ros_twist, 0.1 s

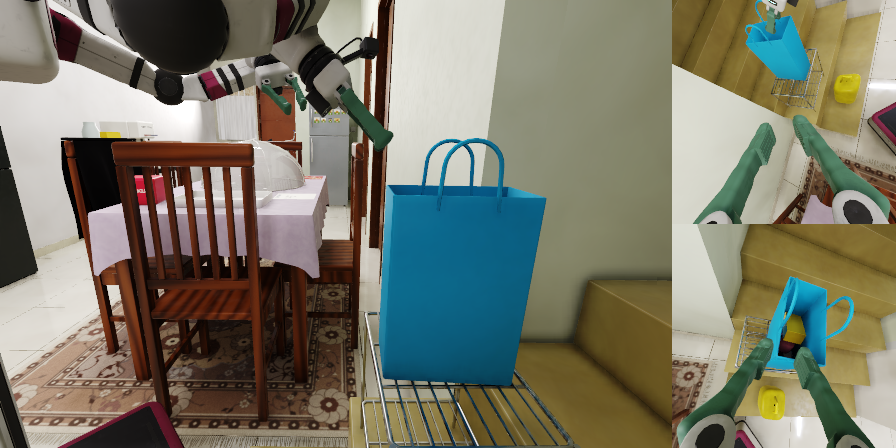R 445 -457 668, 38 -58 -72, -77 -63 11, 28. L 526 -136 745, 2 -73 -69, -93 24 -29, 24. Camera 51 -762 663, 68 69 -26, 71 -70 1

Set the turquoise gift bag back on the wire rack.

right_twist: {linear: {x: -0.045, y: 0.033, z: 0.014}, angular: {x: -0.05, y: -0.06, z: 0.01}}
right_gripper: {position: 0.028}
left_twist: {linear: {x: 0.000, y: 0.000, z: 0.000}, angular: {x: 0.00, y: 0.00, z: 0.00}}
left_gripper: {position: 0.024}
